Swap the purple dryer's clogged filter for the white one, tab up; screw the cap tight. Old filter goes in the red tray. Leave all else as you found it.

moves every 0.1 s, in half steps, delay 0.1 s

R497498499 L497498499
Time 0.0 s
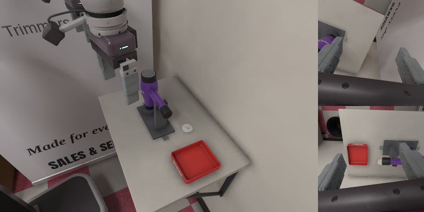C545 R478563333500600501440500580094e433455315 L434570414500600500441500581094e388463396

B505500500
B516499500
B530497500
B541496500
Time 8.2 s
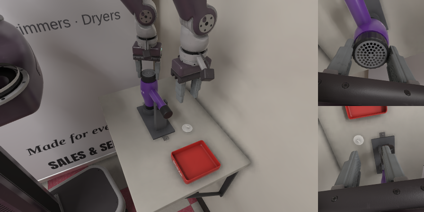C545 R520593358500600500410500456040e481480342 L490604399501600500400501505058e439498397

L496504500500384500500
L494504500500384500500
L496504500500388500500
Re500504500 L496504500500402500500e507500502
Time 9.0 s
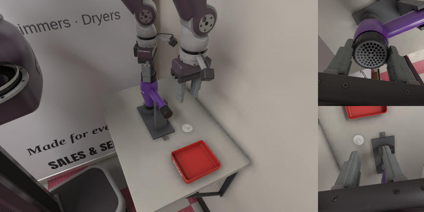C545 R520594358500600500410500456040e481481341 L490604399501600500483500401058e440498397

hold
hold
L498500501500498500500
hold
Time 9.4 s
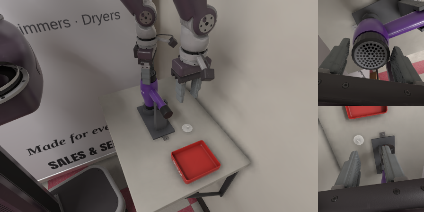C545 R520594358500600500410500456040e481481341 L490605399500600500484500401072e440498397

hold
L496496500500530500500
L496498501500562500500
L498498501500586500500
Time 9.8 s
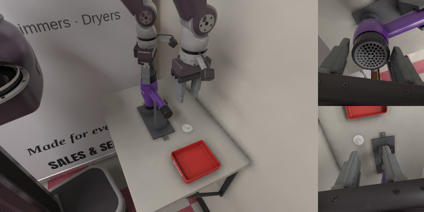C545 R520593358500600500410500456040e481480341 L490605399500600500476500403072e440498397

L498498501498604501500
L498498501497610499500
L496498501499610498500
L496498500500612500500
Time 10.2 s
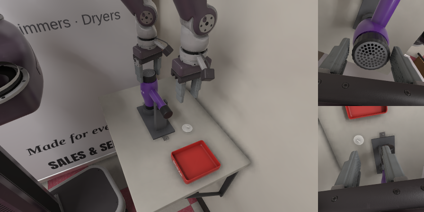C545 R520594358500600500410500456040e481480341 L490605399500600500416500445072e440498397

L497498499500612500500
L498498501498612501500
L496498501498612501500
L496500501500610500500
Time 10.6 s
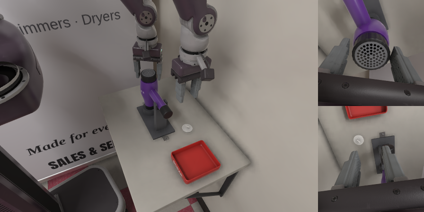C545 R520593358500600500410500456040e481480341 L490605399500600500404500528072e440498397

L496498500499610498500
L496498500500612500500
L496498501500612500500
L498498501498612501500
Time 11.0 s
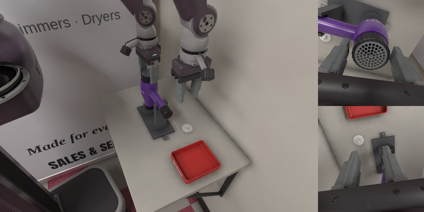C545 R520593358500600500410500456040e481480341 L490605399500600500458500591072e440498397

L498498501500610500500
L498500501500610500500
L497498499500612500500
L496498500499612498500
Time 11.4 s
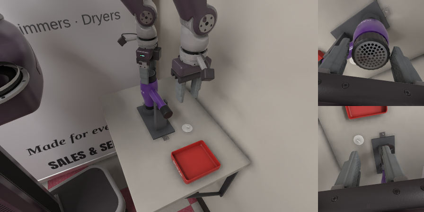C545 R520594358500600500410500456040e481480341 L490605399500600500551500586072e440499397

L496498501499608498500
L496498501500592500500
L498498501500572500460
L497498499500540500460
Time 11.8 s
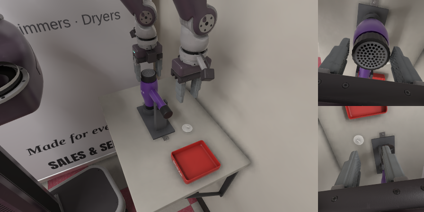C545 R520593358500600500410500456040e481480341 L490605399500600500594500533072e439498397

L496498500500512500460
L496498500500500500490
L496498501500494500490
L498498501500476500490
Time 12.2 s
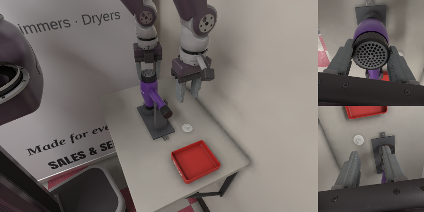C545 R520594358500600500410500456040e481480341 L490605399500600500599500516058e439498397

L498498501500450500500
L496498500500420500500
L496498500500398500500
L498498501500388500500
